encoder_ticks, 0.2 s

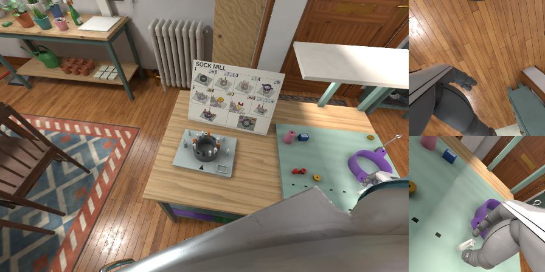R joints -46 35 42 71 84 -29 -34, 87 -683 849, -1 0 -100, 82 -57 -1, 16, tips 15 25 124, 15 69 125, 7 44 74. L joints -45 15 -1 66 2 -56 -1, -258 381 718, -95 20 -25, -27 -9 96, 96, tips 15 12 123, 21 -106 124, 4 -106 125. Torso joints 458. Base. Head -21 54. Camera 96 -26 1505, 55 -21 -81, -36 -93 0
1523,2442,2531,2853,3005,1715,1656,16,15,25,124,15,69,125,7,44,74,1533,2214,2036,2797,2070,1409,2042,96,15,12,123,21,-106,124,4,-106,125,458,0,0,2048,1811,2662

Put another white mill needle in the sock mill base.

1522,2442,2531,2854,3005,1716,1656,10,15,30,124,15,64,125,7,44,73,1533,2214,2036,2796,2070,1409,2042,96,15,12,123,21,-106,124,4,-106,125,458,0,0,2048,1811,2662
